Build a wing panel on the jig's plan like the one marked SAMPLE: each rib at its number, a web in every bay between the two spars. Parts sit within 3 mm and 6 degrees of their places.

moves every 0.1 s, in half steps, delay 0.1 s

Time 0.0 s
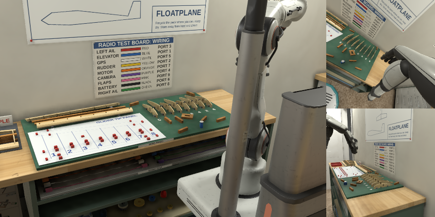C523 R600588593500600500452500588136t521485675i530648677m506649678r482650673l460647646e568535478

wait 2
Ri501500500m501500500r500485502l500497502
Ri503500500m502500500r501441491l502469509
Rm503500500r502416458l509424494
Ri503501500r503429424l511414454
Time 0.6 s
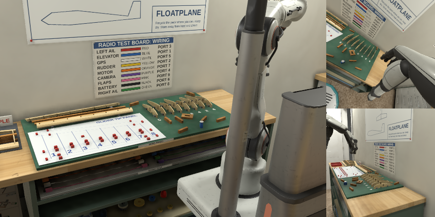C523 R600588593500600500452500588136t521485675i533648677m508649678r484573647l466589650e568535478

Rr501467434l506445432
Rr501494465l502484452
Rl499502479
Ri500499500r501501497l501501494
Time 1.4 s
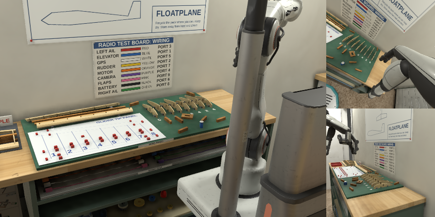C523 R593589596501600499452501588121t522494677i534635679m509638678r486557594l470555585e569535477

R418516528t500509499i500494498m500488500
R413516524t500511500i500489500m500488500
R415516518t500512500i500488500m500488500
R414516516t500512500i500487500m500488500
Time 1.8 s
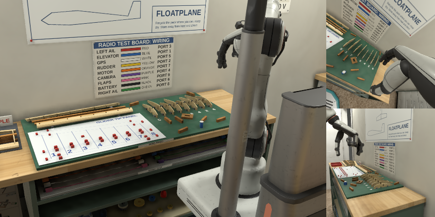C523 R575593601501600499452502588095t522507677i533625678m509624678r486557594l470555585e573535475

R412518513t500510500i500488500m500488500
R414518509t500510500i500488500m500488500
R411520506503500503500t500510500i500488500m500488500
R412520502t500510500i500488500m500488500
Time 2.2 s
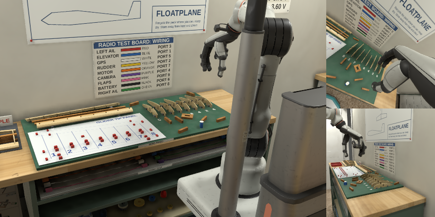C523 R553597604501600499452501588063t522522677i533607678m509606678r486557594l470555585e577535475

R413520501t500509500i500488500m500488500
R413520499t500510500i500488500m500488500
R412522496t500510500i500488500m500489500
R414520492503500503500t500510500i500495500m500495500
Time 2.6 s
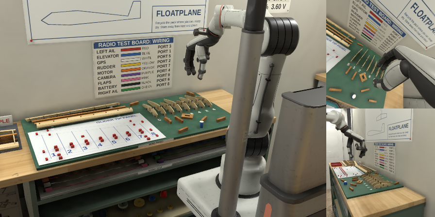C523 R537601604501600500452501588039t522533677i534594678m509593678r486557594l470555585e581535477

R412522490t500511500i500496500m500497500
R413522488t500502499i500498499m500497499r500500499
R413522488t500505499i500494499m500495499r500500496l501501497
R414522486t500499500i501500500m501500500r500500501l501500500
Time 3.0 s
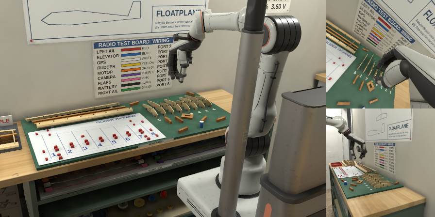C523 R518606602501600501452500588027t522540676i534589677m509588677r486557592l470555584e582534482

R414522486t500504500i500499500m501500500r500500501l501500500
R416520487t500500501i500502501m500502501l500500502
R416520487t500501500i499500500m499500500
R416522485t500501500i500501500m500501500
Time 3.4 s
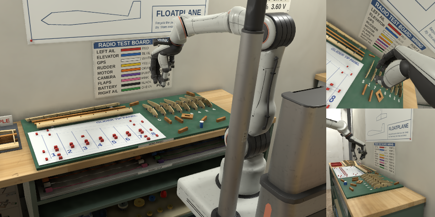C523 R499611599501600501452499588026t522542677i534589678m509589678r486557593l470556585e580533490

R416522485
R417520487
R417522487
R416522487501500503500
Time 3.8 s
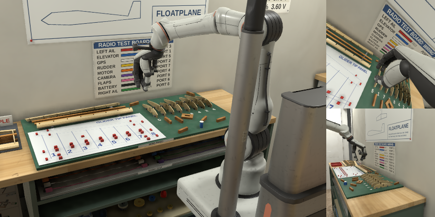C523 R480616597500600501453499588025t522543676i534590678m509590678r486557593l470556585e572533498

R416522487
R418522485
R418524485
R418524485
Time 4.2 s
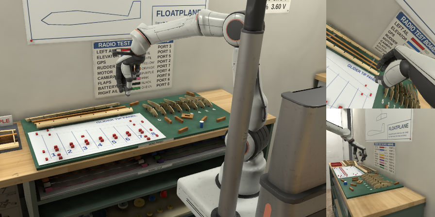C523 R461621594500600501453499588025t522543676i534590678m509590678r486557593l470556585e562535505

R418528485
R421530484
R425534484503500503500
R427540484
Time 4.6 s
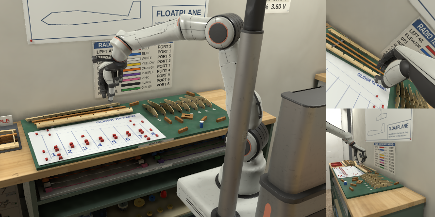C523 R441629590500600503453498588025t522543676i534590678m509590678r486557593l470556585e549539511

R431546484
R438548484
R452542485
R470532489
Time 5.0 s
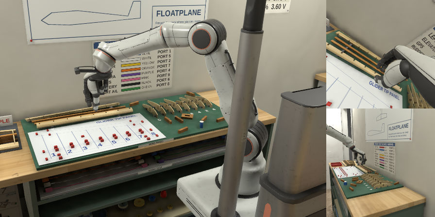C523 R428639587500600503453498588025t522543676i534590678m509590678r486557593l470556585e537545514

R487516495
R498504499
hold
R504498499499500502500
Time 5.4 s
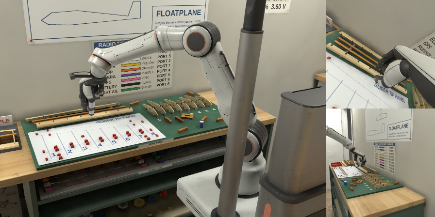C523 R427641587499600503453497588025t522543676i534590678m509590678r486557593l470556585e536546514

hold
hold
R503502499
R501512496
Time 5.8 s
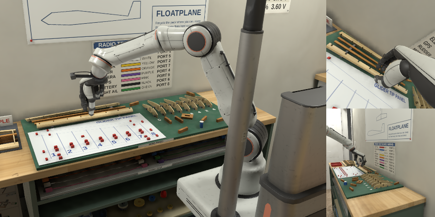C523 R427642587499600503453497588025t522543676i534590678m509590678r486557593l470556585e536546514

R501520496
R501522496
R503520499
R504520499
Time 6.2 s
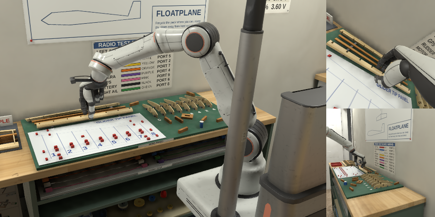C523 R426647586499600503453497588025t522543676i534590678m509590678r486557593l470556585e534547515

R504514499
hold
hold
hold
hold
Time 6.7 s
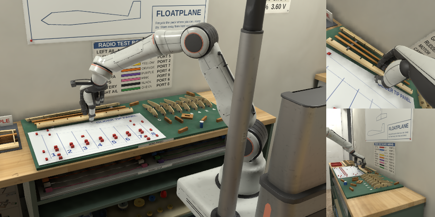C523 R426648586499600503453497588025t522543676i534590678m509590678r486557593l470556585e534547515

hold
R503496499
hold
R504496499
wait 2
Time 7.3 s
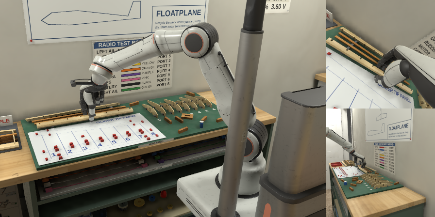C523 R427648586499600503453497588025t522543676i534590678m509590678r486557593l470556585e534547515

hold
Rt499503500i500498500m500497500
Rt499504500i500496500m500495500
Rt500504500i500496500
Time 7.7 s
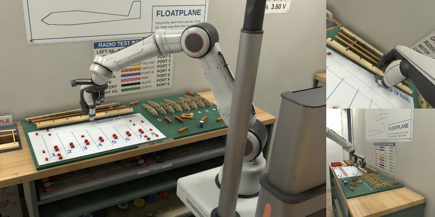C523 R427648586499600503453497588019t521546676i534587678m509586678r486557593l470556585e534547515

Rt500504500i500496500m500495500
Rt500504500i500496500m500495500
Rt500504500i500496500m500495500
Rt500501500i500495500m500499500
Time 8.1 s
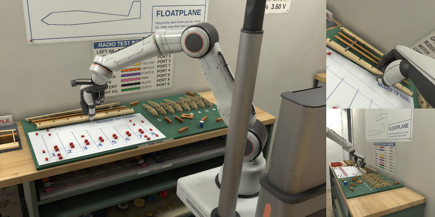C523 R427648586499600503453497588012t521549677i534583678m509582678r486557593l470556585e534547515

Rt500499500i500495500
Rt500502499i499500500m500498499
Rt500507498i499500499m499496499r500500499l500500498
Rt501511497i499499498m499495498r500500496l501500496
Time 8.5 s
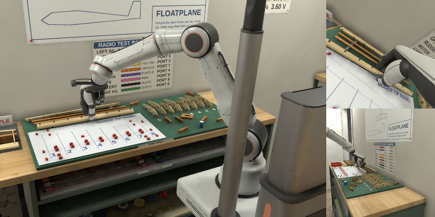C523 R427648586499600503453497588010t521549676i533582678m509581678r486557593l469556584e534547515

Rt501509498i500497499l501501496
R503494499r500500496l501501496
R503478497r500500496l501501496
R505462491r500501496
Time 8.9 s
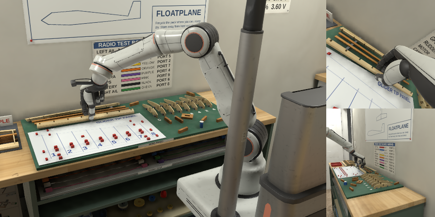C523 R427646586499600503453497588003t522554676i533580677m508578677r486557588l470557579e535546515

R518456468t500502499m500499500r500501496l500501497
R530458445496500499500t500501500m500499500r500501496l500501497
R540468425494502498500t499496502i500500501m501501502r500499508l500498507
R533484438495502496500t499499502i500498501m501498501
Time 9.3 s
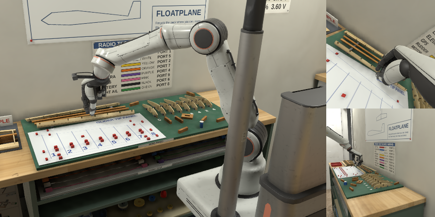C523 R432638575499600501454498589000t522557675i533579677m509577677r486557585l470557577e543541509

R518494468497500497500t499500501i500497500m500497501
Rt500504500i500495500m500496500
Rt500501500i500499500m499500500
R503498499500500500500t500504499i500498499m500499499r500501499l500500499
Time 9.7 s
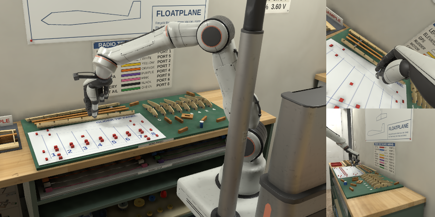C523 R434638571500600500454500589000t521557676i533575678m509574678r486557593l470555584e545540507

Rt501507498i499497499m500497499r500500496l501501496
R501498503502500501500t501506498m500497499r500500497l501500497
R495500513t500499500i500503501m500503500l501500499
R490504522503502503500t500489500i502514502m500511500r499500502l500500502
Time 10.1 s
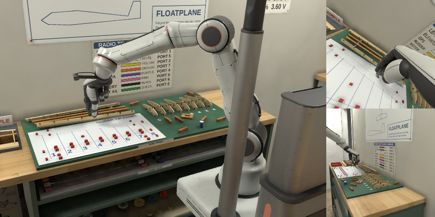C523 R433638573500600501454499589000t522559676i533575678m509574677r486557590l470555581e544540507

R489506526505502504500t500484501i501511501r499500503l500500503
R489506524506502502500i500512500m500513501
R489504526506502502500i499505499r500500502
R489504526505502504500
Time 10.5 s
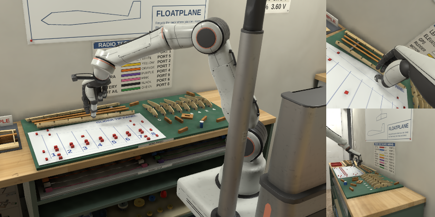C523 R430639579498600504455495589023t522544677i534589678m509589678r486557593l470555584e541542510

R489504526507502505500m500501500
R489504524507502505500
R490504522506502502500
R491502520504502501500
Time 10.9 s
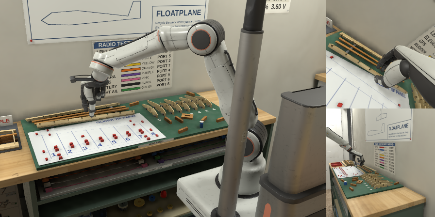C523 R427641584496600508457491590025t522543677i533590678m509590678r486557594l470555584e538544512

R496502511
hold
hold
hold
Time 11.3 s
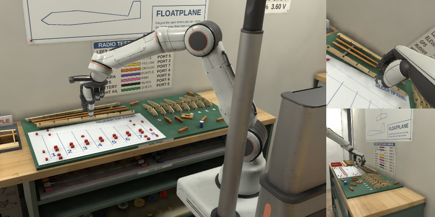C523 R426641586496600509457490590025t522543677i533590678m509590678r486557594l470555584e537545512

R499506497
R497516497
R496522494
R498518495501500503500
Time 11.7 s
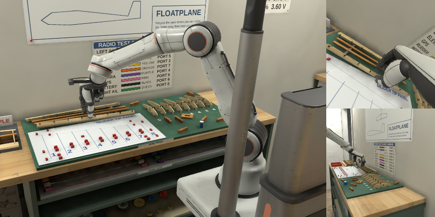C523 R425645585496600509457490590025t522543677i533590678m509590678r486557594l470555584e535546513

R497510501
R498502506
R499496508
R499494508
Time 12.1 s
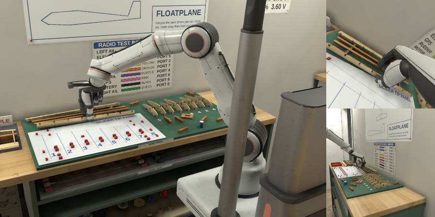C523 R424646586495599509457489590025t522543677i533590678m509590678r486557594l470555584e534547513

R499494508
R497496508
R497496508
R500494506
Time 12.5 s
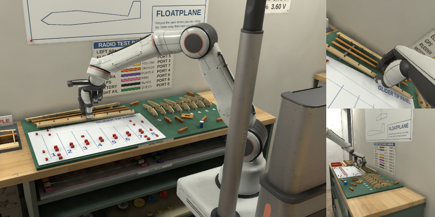C523 R423645588495599509457489590025t522543677i533590678m509590678r486557594l470555584e533547514

R502488501
R503484497
hold
hold
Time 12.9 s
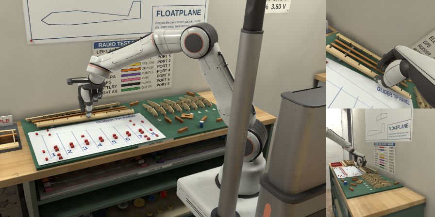C523 R423643588495599510457489590025t522543677i533590678m509590678r486557594l470555584e534547514

hold
hold
R506494496497500497500
R507490492493500495500
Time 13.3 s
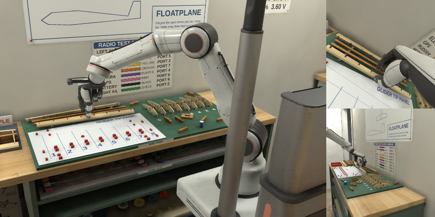C523 R424643588496600509457490590025t522543677i533590678m509590678r486557594l470555584e534547514

R508494490491502495500
R508498490491502497500
R505500493494500498500
hold
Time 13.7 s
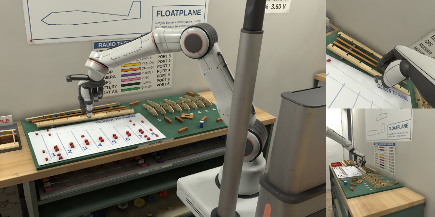C523 R425643586499600503457497590025t522543677i533590678m509590678r486557594l470555584e533547514

hold
R503508499
R503520499
R503524499
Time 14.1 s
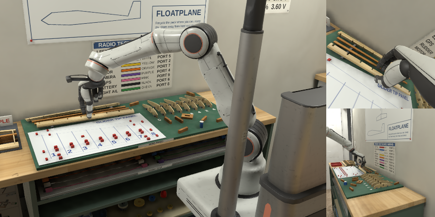C523 R425646586499600503457497590025t522543677i533590678m509590678r486557594l470555584e533548515

R502518501
R503510499
R503502499
hold
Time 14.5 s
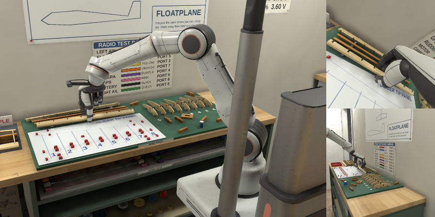C523 R425648586499600503457497590025t522543677i533590678m509590678r486557594l470555584e532548515

hold
Rt500503500i500497500m500497500
Rt500506500i500495500m500495500
Ri500495500m500495500
Rt500505500i500494500m500495500
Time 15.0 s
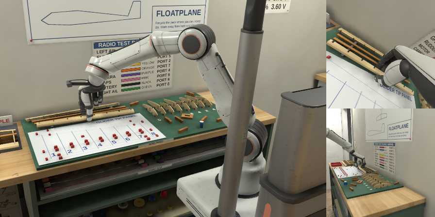C523 R425648586499600503457497590016t522548677i533585678m509586678r486557594l470555584e532548515

Rt500505500i500494500m500495500
Rt499505500i500494500m500495500
Rt500502499i500498499m500499499
Rt500506498i499498499m500498499r500500498l500500499
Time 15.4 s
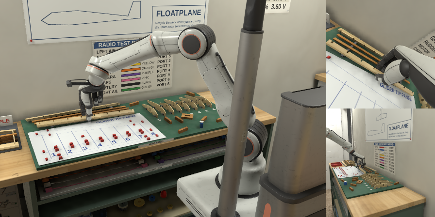C523 R425648586499600503457497590011t522549678i534581679m509582679r486557594l470555584e532548515

R503496499t501509497i499497498m500497498r500500496l501500496
R503482499r500500496
R505464493i500495498m500496498r500500496l501501496
R517454470498500499500r500500496l501501496
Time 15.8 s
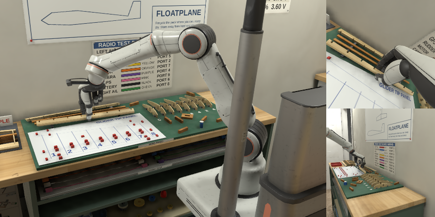C523 R425644584499600503457497590010t522550677i534581678m509582678r486557589l470556580e533547514

R530454445496498499500r500501496
R540466429494498498500t500509498i499496499r500501496l500501497
R544478420493500495500r500501496l500501497
R546490414491500495500
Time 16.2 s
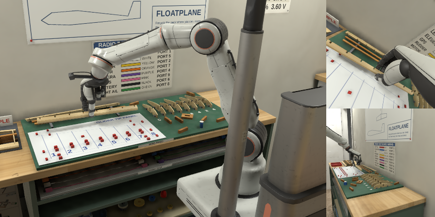C523 R432638571500600500457500590010t522550677i534581678m509582678r486557584l470557576e543541507

R546496414491498495500r500501496l500501497
R550500414491498495500
R548500413491500495500
R548502413491500495500t501509497r499502499l500501499
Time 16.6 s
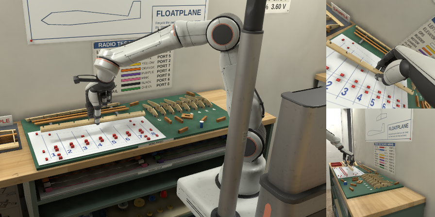C523 R443637549502600494456506590010t522550677i534581678m509582678r486558581l469558573e553536500

R545504416491498495500
R543512422491500495500
R538520431493500495500r500502499
R528526453
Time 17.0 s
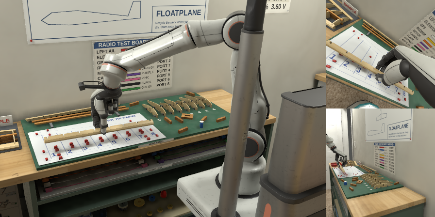C523 R451641533504599491456510589010t522550677i534581678m509582678r486561580l469559572e562534496

R517524476
R507516492
hold
hold
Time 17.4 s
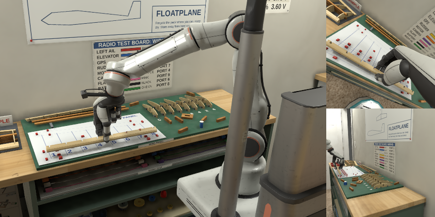C523 R452644531505599490456511589010t522550677i534581678m509582678r486561579l469559572e562534496

R503498499498500499500
hold
R502498501
hold
hold
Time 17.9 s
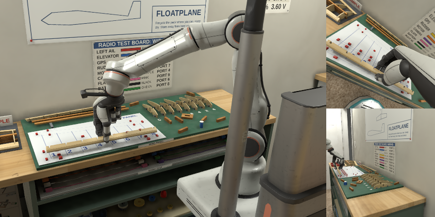C523 R453644531505599489456512589010t522550677i534581678m509582678r486561579l469559572e562534496

hold
hold
R502500501
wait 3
R502500501
R503504499498498499500
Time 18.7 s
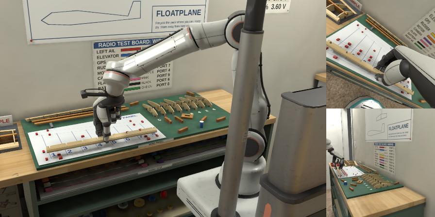C523 R452644531505599489456512589010t522550677i534581678m509582678r486561579l469559572e562534496

R504508499496498499500t502509498
R504508499494498498500
R505508498494498498500
R503508499
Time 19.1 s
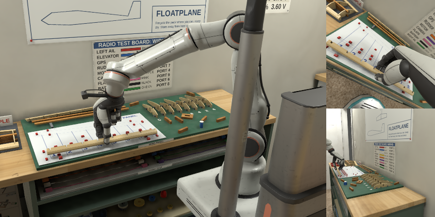C523 R453646530507599486455516588010t522550677i534582678m509582678r486561579l469559572e561535496

R503508499
R503506499501500498500
R504506501
R502504501
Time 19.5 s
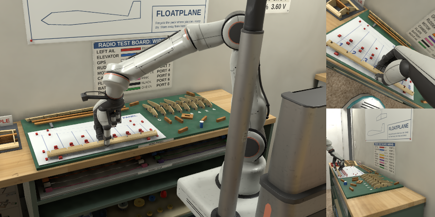C523 R453648530508599486455516588010t522550677i534582678m509582678r486561579l469559572e560535497

hold
hold
hold
R502490501
R502482501
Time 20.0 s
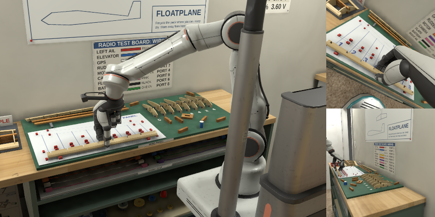C523 R453648530508599486455516588010t522550677i534582678m509582678r486561579l469559572e560535497

R502478501
R502482501
R502488501
hold
